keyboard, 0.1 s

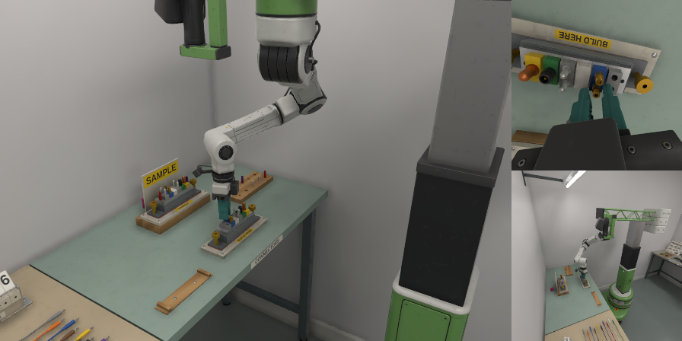R -104 721 1209, 0 100 0, -19 0 -98, 18. Base. Camera 1614, 0 43 90, 100 1 0

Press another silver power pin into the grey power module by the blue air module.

> x7
